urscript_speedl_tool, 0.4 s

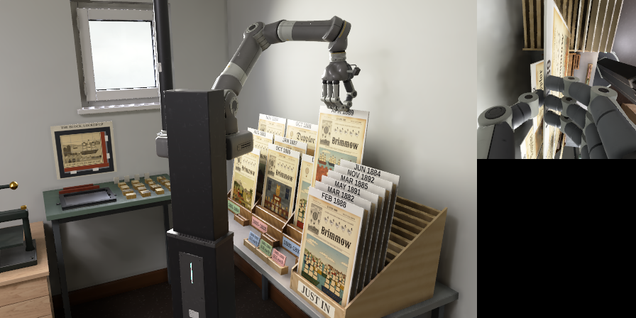R 370 183 1546, 7 100 3, -89 8 -44, 0, tips 0 -28 176, 30 -8 166, 0 -8 166, -30 -8 166. Base. Camera 820, -1 23 97, 100 3 0

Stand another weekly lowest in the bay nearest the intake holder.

speedl(in_tool([-0.206, 0.042, 0.101, -0.01, -0.02, 0.00]), a=5)
rq_move(255)
set_thumb([0.000, 0.000, 0.000])
set_index([0.000, 0.000, 0.000])
set_middle([0.000, 0.000, 0.000])
set_ring([0.000, 0.000, 0.000])
set_base([0.000, 0.000, 0.000])
